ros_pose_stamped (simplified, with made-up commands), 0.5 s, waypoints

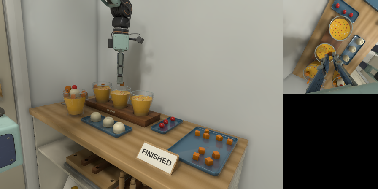R 558 108 164, 0 -1 -100, -68 -73 0, 15. Base. Camera -2 -445 298, 77 59 -25, 62 -78 6
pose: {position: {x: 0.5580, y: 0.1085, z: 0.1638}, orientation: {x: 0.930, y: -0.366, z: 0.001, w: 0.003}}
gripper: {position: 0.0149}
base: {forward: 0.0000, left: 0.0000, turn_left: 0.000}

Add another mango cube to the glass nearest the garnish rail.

pose: {position: {x: 0.5903, y: 0.2174, z: 0.1634}, orientation: {x: 0.927, y: -0.375, z: 0.000, w: -0.001}}
gripper: {position: 0.0130}
base: {forward: 0.0000, left: 0.0003, turn_left: 0.000}
